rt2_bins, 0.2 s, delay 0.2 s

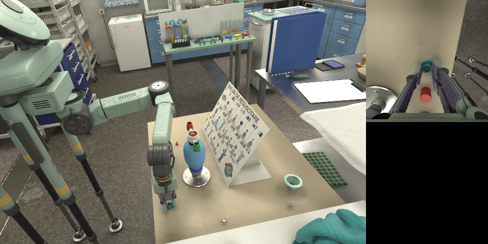R 543 -307 24, 0 0 -100, -100 -5 0, 22. Base. Camera 575 -864 767, 8 82 -57, 98 -17 -10

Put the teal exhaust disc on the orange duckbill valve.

0 129 129 137 128 128 123 218 128 128 128
